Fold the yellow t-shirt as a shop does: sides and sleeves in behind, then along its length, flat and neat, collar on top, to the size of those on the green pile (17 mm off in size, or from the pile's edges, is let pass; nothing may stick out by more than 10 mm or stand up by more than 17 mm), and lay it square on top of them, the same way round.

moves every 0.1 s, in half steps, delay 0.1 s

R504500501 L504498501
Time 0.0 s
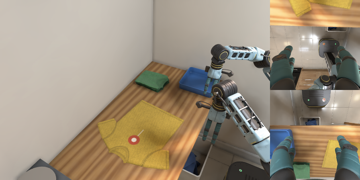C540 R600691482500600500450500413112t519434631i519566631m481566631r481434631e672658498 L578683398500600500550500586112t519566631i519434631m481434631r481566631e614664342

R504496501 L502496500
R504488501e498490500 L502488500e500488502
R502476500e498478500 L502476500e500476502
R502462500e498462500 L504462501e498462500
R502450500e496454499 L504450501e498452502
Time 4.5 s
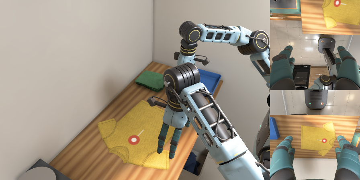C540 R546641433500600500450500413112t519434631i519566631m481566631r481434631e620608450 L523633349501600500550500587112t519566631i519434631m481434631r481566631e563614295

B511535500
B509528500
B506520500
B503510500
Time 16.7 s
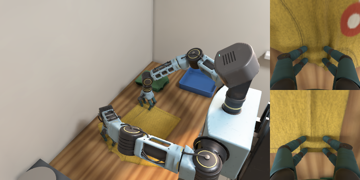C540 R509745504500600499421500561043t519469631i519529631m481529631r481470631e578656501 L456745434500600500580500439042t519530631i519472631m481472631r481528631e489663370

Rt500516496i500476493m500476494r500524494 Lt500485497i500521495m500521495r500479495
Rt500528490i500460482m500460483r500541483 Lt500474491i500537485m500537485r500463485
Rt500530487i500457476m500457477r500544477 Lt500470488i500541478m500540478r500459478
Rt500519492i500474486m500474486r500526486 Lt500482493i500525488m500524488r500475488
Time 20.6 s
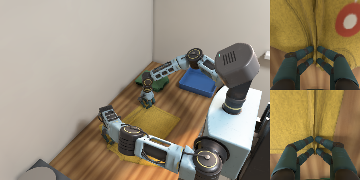C540 R509745504500600500420500561001t518490629i519507628m481509629r481491629e578656501 L456745434500600500580500439007t519512630i519489629m481489630r481511630e489664370

Ri500474484 Lt500481490i500527483m500528482r500472482
Rt501517491i500475484m500473484r500527484 Lt500484492i500524486m500525485r500475485
Rt501524486i500466474m500465474r500535474 Lt500478487i500533477m500534476r500466476
Rt501526484i500464471m500463471r500537471 Lt500474484i500537471m500538470r500462470
R500506498m500462470r500538470 Lt500474483i500537470m500538469r500462469
Rt500526483i500464470
R500504498
L502506498
hold
hold
L502504498
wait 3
R502502500 L502502498
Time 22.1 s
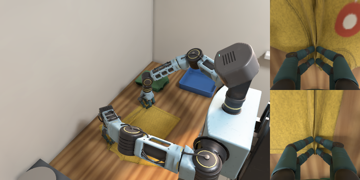C540 R509745504500600500421500561000t518490629i519507628m481509629r481491629e578656501 L456745434500600500580500439001t518509629i519492629m481492629r481508629e489664370

R502492500e496490499 L500490498e502492500
R500474498e498476500 L500474498e502476500
R500452498e500460500 L502452498e500458500
R503448496e500458500 L503448496e502454502
R503446496e498454500 L503446496e502456500
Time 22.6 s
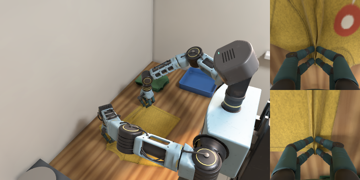C540 R509742504500600499421500561000t518490629i519507628m481509629r481491629e578652501 L455742434500600499580499439001t518509629i519492629m481492629r481508629e489660370

R502454498e496458497 L503452496e503460505
R500450498e494452497 L501450496e503454505
R500446498e496450499 L502448498e504452503
R500444498e496448497 L503444496e502450502
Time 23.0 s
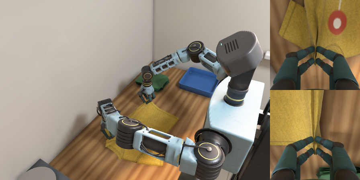C540 R509733504500600499421500561000t518490629i519507628m481509629r481491629e578644502 L456733434500600499580499439001t518509629i519492629m481492629r481508629e489652370

R502448498e496452497 L503448496e503454505
R502460498e492456497 L501460496e506458509
Le507478507
L502492498
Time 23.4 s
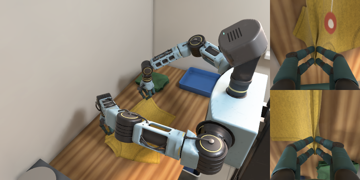C540 R509724504500600499420500561000t518490629i519507628m481509629r481491629e578635501 L456724434500600499580500439001t518509629i519492629m481492629r481508629e489643370

hold
hold
hold
hold
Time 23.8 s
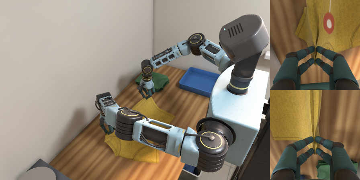C540 R509724504500600499420500561000t518490629i519507628m481509629r481491629e578634501 L456724434500600499580499439001t518509629i519492629m481492629r481508629e489642370

hold
hold
R498490498502500502500 L498490498502500502500
R494482499 L496484497504500503500
R490474500503500505500 L492474497503498505500
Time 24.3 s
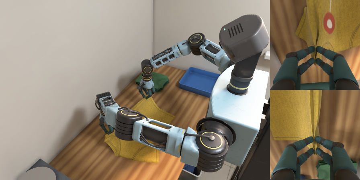C540 R509723504499600500421500561000t518490629i519507628m481509629r481491629e578634501 L455723434500600500580500439001t518509629i519492629m481492629r481508629e489641370

R486468501505498505500 L492470497503498505500
R483464503505498507500 L488464498505498507500
R481460505505498507500 L486460499505498507500
R479454504504498509500 L484454499507498507500
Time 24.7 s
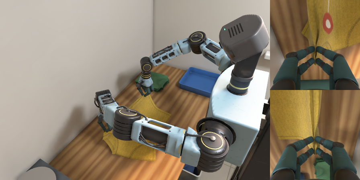C540 R506718504496600502420496560000t518490629i519507628m481509629r481491629e578632501 L453718434496600502580504440001t518509629i519492629m481492629r481508629e488638368

R477450506506498509500 L482450499506498509500
R475446506508498510500 L482446499506498509500
R473444505508496510500 L480444500506498511500
R471440505508496512500e493476493 L480442500508496512500e496466489
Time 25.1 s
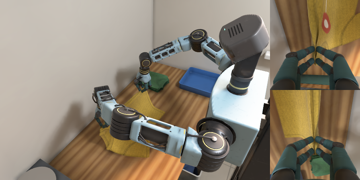C540 R502710506491599506420489559000t518490629i519507628m481509629r481491629e579629501 L450710435491599506580510441001t518509629i519492629m481492629r481508629e486633365

R471438505508496512500e493474493 L478438500508496512500e498466489
R468436506508498512500e493474493 L478436500508496512500e502464488
R468434506508498512500e491480492 L478434500508496512500
R466434508508496512500e492478490 L478434500508496512500
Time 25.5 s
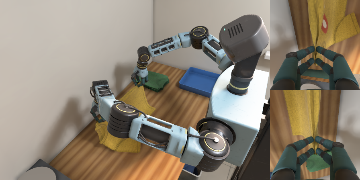C540 R496700507484598510420482556000t518491628i519507628m481509629r481492629e579624501 L446699435484598510581518444001t518509629i519492629m481492629r481508629e486627362

R466432508510496514500 L476432500508496512500
R466432508510496514500 L476432500510496512500
R466432506510496514500 L475432502510498514500m500538468
R466432506508496512500 L475434502508498514500
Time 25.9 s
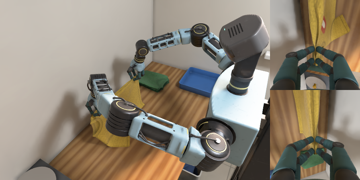C540 R490688509477596514420473554000t518491628i519507628m481509629r481492629e578620499 L441688436477596514580527447001t518509628i519492629m481492629r481508629e486621359

R468434508508496512500 L475434502508496514500
R468434508508496512500 L476436500508496512500
R468436506510496512500 L478436500508496512500
R470438507508498512500 L478438500508496512500
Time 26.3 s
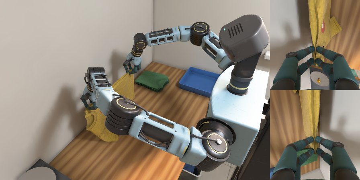C540 R484677511470594518421465550000t518491628i519507629m481510629r481492628e577617498 L437677437470594518579535450001t518509628i519492629m481492629r481508629e486617358

R471440505508498512500e486482485 L480440500508496512500e508478499
R473444505508498512500 L480444500508498512500
R475446506508496512500 L482446501508498512500
R477450506506498509500 L484450499506498509500
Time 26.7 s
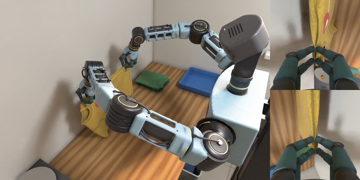C540 R478667512464591522423458547000t518491628i519507629m481510629r481492628e575614496 L432667437464591522577542453001t518509628i519492629m481492629r481508629e487613356

R479454504506498509500m500461469 L484454499506498509500
R481458503506498509500 L486460499505498507500
R483462503 L488464500505498507500
R487468502505498507500 L492468501505498507500
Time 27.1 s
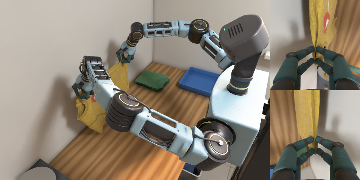C540 R474660514459588524424452545000t518491628i519507629m481510629r481492628e574613494 L429660437459588524576547455001t518509628i519492629m481492629r481508629e488611356

R489476502 L494474499
R494484501 L496484499
hold
hold
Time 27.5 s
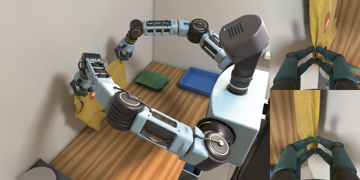C540 R472656514457587525425450544000t518491628i519507629m481510629r481492628e573612493 L428656438457587525575550457001t518509628i519492629m481492629r481508629e488610356

L503498496
hold
hold
hold
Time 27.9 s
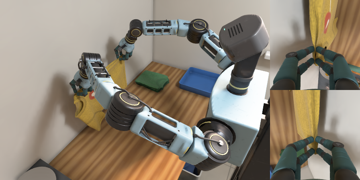C540 R472656514457587525425450544000t518491628i519507629m481510629r481492628e572612493 L428656438457586525575550457001t518509628i519492629m481492629r481508629e488610356

hold
R504498499
hold
R505498497
L505498497
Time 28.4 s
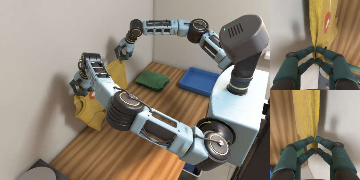C540 R472656514457587525425450544000t518491628i519507629m481510629r481492628e573612493 L428656438457587525575550457001t518509628i519492629m481492629r481508629e488610356

hold
hold
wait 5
R507508495 L507510495
R514520492 L514520492
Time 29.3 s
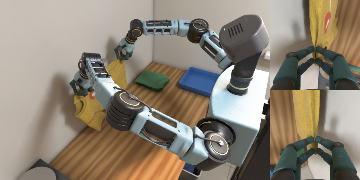C540 R472656514457587525425450544000t518491628i519507629m481510629r481492628e573612493 L428656438457587525575550457001t518509628i519492629m481492629r481508629e488610356

R518530489 L518530489e496500489
R523532488500498500500 L521532487
R527532485e520502512 L525532484
R530532483e522500512 L530532483
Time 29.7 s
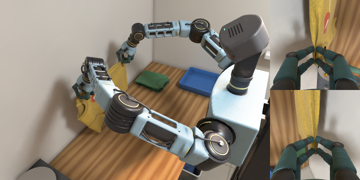C540 R475661513457587525425450543000t518491628i519507629m481510629r481492628e575613495 L431661436456586525575550457001t518509628i519492629m481492629r481508629e488610353

R534530480e526500513 L534530480500498500500
R539528477e528502515 L537528476
R543526475e532502516 L543528473
R548528472e534502516 L546528472
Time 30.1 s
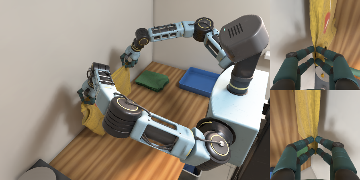C540 R480666509456586525425450543000t518491628i519507629m481510629r481492628e580612498 L436666433456586525575551457001t518509628i519492629m481492629r481508629e487609348

R550530470e534502514 L550530470
R550530470 L550532470
R548534470 L550536470
R548538472 L548538470
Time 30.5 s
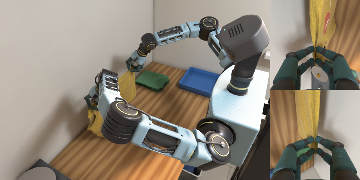C540 R488671505456586525425450543000t518491628i519507629m481510629r481492628e587612501 L444672429456586525575551457001t518509628i519492629m481492629r481508629e487608343

R548542472 L548542472
R548546472 L548546472e499500484
R548548472 L548548472
R548550470 L548550470e493514482
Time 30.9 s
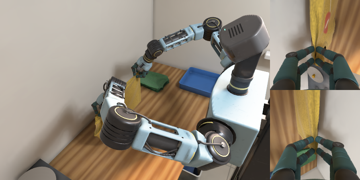C540 R496679500457586525425450543000t518491628i519507629m481510629r481492628e593614503 L452679424456586525575551457001t518509628i519492629m481492629r481508629e487608338

R548552470e526532515 L548550470e487530479
R548552470 L548552470
R548554472 L548552470
R550552472 L548554472
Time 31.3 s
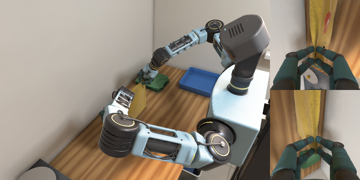C540 R504688496457587525425450543000t518491628i519507629m481510629r481492628e597619505 L460688419456586525575551457001t518509628i519492629m481492629r481508629e486611335

R550554470e523536510 L550554472e490534490
R550554470e523540510 L550556470e488542488
R548556470e523536510 L548556470
R548554470e515530505 L548556470
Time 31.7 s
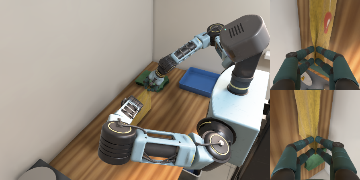C540 R512697491457587525425450543000t518491628i519507629m481510629r481492628e602624507 L468697415456586525575550457001t518509628i519492629m481492629r481508629e484616333

R548556470e515530505 L548556472
R548556472e519540506 L548556470e491550492
R548556472 L548554472e490552488
R548554472 L546554472e493548495
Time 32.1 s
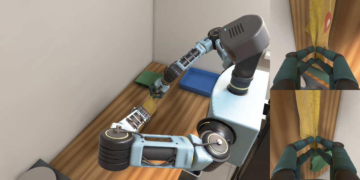C540 R520707486457587525425450543000t518491628i519507629m481510629r481492628e605630508 L476707410456586525575550457001t518509628i519492629m481492629r481508629e483622332

R546552472 L546554472
R546552472e518538501 L546554472e496548499
R545552474 L545552474e497556495
R545552474 L545552474
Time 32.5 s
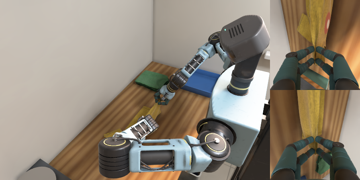C540 R528716482457587525425450543000t518491628i519507629m481510629r481492628e608636509 L484717406456586525575550457001t518509628i519492629m481492629r481508629e481630331

R543550473 L545550474
R543550473 L543550473e501548496
R543548475e515534497 L543548475e504556491
R541546475 L541546475
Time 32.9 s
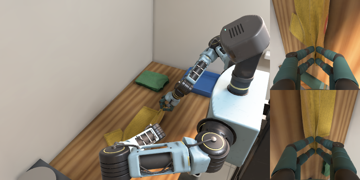C540 R535725478457587525425450543000t518491628i519507629m481510629r481492628e610641508 L491725401456586525575550457001t518509628i519492629m481492629r481508629e481639331

R541544477 L541544475
R539542477 L539542477e507546495
R539538477 L538540479e510550490
R537536476e515530495 L536538478
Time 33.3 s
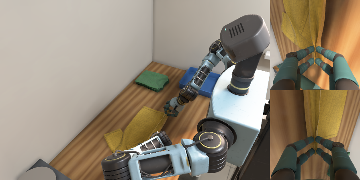C540 R542733474457587525425450543000t518491628i519507629m481510629r481492628e612647508 L497733398456586525575550457001t518509628i519492629m481492629r481508629e482647330

R536534478e515526495 L536534478
R536532480 L535532478e512540490
R534528482500500502500 L534528480e515542484
R530526481 L530526481e515540484
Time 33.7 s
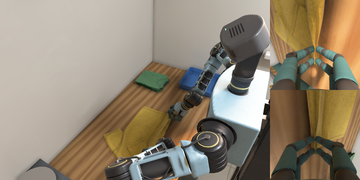C540 R548739471457587525425450543000t518491628i519507629m481510629r481492628e613651507 L503739394456586525575550457001t518509628i519492629m481492629r481508629e484655329

R528522483 L530524481e512530492
R525520484 L528522483
R518514489
L509506494
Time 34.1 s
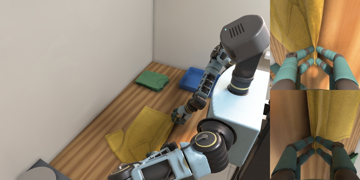C540 R552743468456586525425450543000t518491628i519507629m481510629r481492628e614654506 L508743391456586525575550457001t518509628i519492629m481492629r481508629e486661327

R505502497
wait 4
R500500500 L500500500
hold
hold
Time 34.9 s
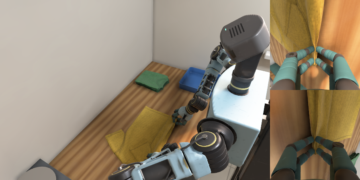C540 R553744468456586525425450543000t518491628i519507629m481510629r481492628e614654506 L509743391456586525575550457001t518509628i519492629m481492629r481508629e487662327

hold
R502498498t500524485i500465472m500462471r500535473 L502498498t500477486i500535473m500536472r500464473
R505496497t500522487i500467475m500464474r500533476 L505498497t500479488i500533476m500534475r500467476
R507496497t500517491i500474483m500472482r500525484 L505496495t500484492i500526484m500526483r500474484
R507496495t500502499i500494497m500491496r500506497 L507496495t500498499i500506496m500507496r500494496
R507496495t500492502i500509502m500506501r500491502 L507496495t500508503i500492502m500492502r500509502
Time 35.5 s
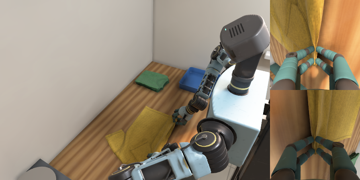C540 R553743467456586525425450543001t518491628i519507629m481510629r481492628e615654506 L509743391456586525575550457001t518509628i519492629m481492629r481508629e487662327

R505494495t500489503i500514503m500511502r500487503 L507496497t500511503i500488502m500488502r500512502
R505494495t501486503i500517503m500514502r500484503 L505496497t500514502i500484502m500484502r500516502
R505496495t500492501i500511501m500510501r500489501 L505496497t500507501i500490501m500490501r500510502
R507496497t500494500i500507500m500507500r500493500 L505496495t500506500i500492500m500492500r500508501
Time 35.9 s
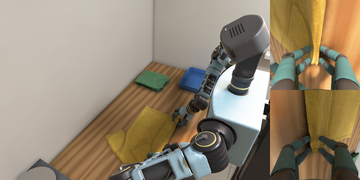C540 R554742467456586525425450543026t519478631i519520631m481520631r481480631e615654506 L510743391456586525575550457025t518521631i519480631m481480631r481520631e487662327

R507496497t500496500i500505500m500505500r500495500 L507496495t500506500i500495500m500494500r500505500
R507494495t500495500i500505500m500505500r500495500 L507496495t500506500i500495500m500495500r500506500
R507494495t500497500 L507494495t500505500r500506500
R505490497498500498500r500498500 L505490497498500498500t501504500m500498500r500503500
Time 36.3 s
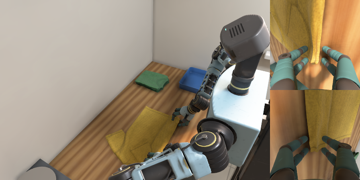C540 R555742466456586525425450543037t518473631i519526631m481526631r481473631e616654506 L511742390456586525575550457036t518526631i519474631m481473631r481526631e487662326

R502486498497500495500 L502486498497502495500
R500480500496500491500 L500480500495502493500t500501500
R498474500496500489500 L498474500496500491500t500499500
R496468499494500489500 L498468500494500489500
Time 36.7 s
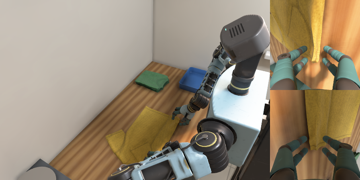C540 R555739466459588523423453544040t518472631i519528631m481528631r481472631e617653506 L511739390459588524576547456041t519529631i519472631m481472631r481528631e487660326

R496462501492500486500 L496462501492500486500e489464492
R493458503491502484500 L493458503491500484500e489458496
R491452506491500482500 L489454506489500482500
R484450509489500480500 L484450509489500480500
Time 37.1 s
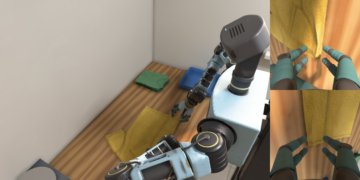C540 R554733467467592519420462546040t518472631i519528631m481528631r481472631e618649507 L510733390466592519580539454040t519528631i519472631m481472631r481528631e485655324

R475446514489500480500 L475446514487500479500
R466444518487500479500 L466444518487500479500
R457442523487500479500 L457442525487500479500
R448442527487500479500 L450442530488500477500
